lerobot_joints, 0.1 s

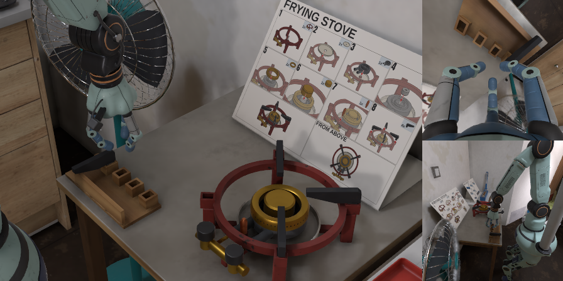R joints -25 6 139 -9 23 -80, 290 137 104, 9 3 -100, -38 93 -1, 30, tips 0 -23 146, 20 11 147, -20 12 146. Torso joints 287. Base. Camera 4 -892 909, 34 72 -61, 90 -43 -1
{"j1.pos": -24.9, "j2.pos": 6.4, "j3.pos": 138.8, "j4.pos": -9.0, "j5.pos": 23.3, "j6.pos": -79.5, "grip.pos": 21, "thumb_x.pos": 0.0, "thumb_y.pos": -23.2, "thumb_z.pos": 146.3, "index_x.pos": 20.0, "index_y.pos": 11.5, "index_z.pos": 146.7, "middle_x.pos": -20.1, "middle_y.pos": 11.7, "middle_z.pos": 146.2, "t1.pos": 287.4, "forward.pos": 0.0, "left.pos": 0.0, "turn_left.pos": 0.0}

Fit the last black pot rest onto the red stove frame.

{"j1.pos": -30.7, "j2.pos": 8.4, "j3.pos": 139.0, "j4.pos": -7.7, "j5.pos": 25.9, "j6.pos": -69.7, "grip.pos": 21, "thumb_x.pos": 0.0, "thumb_y.pos": -23.4, "thumb_z.pos": 146.1, "index_x.pos": 19.7, "index_y.pos": 11.5, "index_z.pos": 146.3, "middle_x.pos": -20.3, "middle_y.pos": 11.7, "middle_z.pos": 146.2, "t1.pos": 287.4, "forward.pos": 0.0, "left.pos": 0.0, "turn_left.pos": 0.0}
